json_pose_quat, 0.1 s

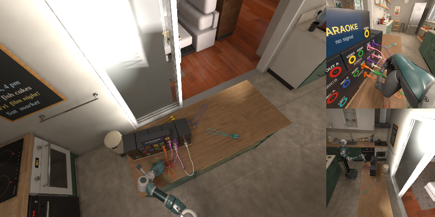R 709 -251 1064, 59 -5 -80, 15 -98 16, 1, tips 19 35 106, 19 55 108, 6 45 63, -10 43 56, -22 42 51. Base. Camera 422 -392 2213, 54 0 -84, -22 -97 -14
{"arm": {"position": [0.709, -0.251, 1.064], "rotation": [0.056, 0.945, 0.096, 0.308], "gripper": 0.001, "thumb": [0.019, 0.035, 0.106], "index": [0.019, 0.055, 0.108], "middle": [0.006, 0.045, 0.063], "ring": [-0.010, 0.043, 0.056], "little": [-0.022, 0.042, 0.051]}, "base": [0.000, 0.000, 0.000]}

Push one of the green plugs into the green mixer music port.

{"arm": {"position": [0.737, -0.257, 1.018], "rotation": [0.108, 0.954, 0.049, 0.275], "gripper": 0.000, "thumb": [0.019, 0.043, 0.103], "index": [0.020, 0.048, 0.103], "middle": [0.006, 0.046, 0.063], "ring": [-0.010, 0.043, 0.055], "little": [-0.021, 0.042, 0.051]}}
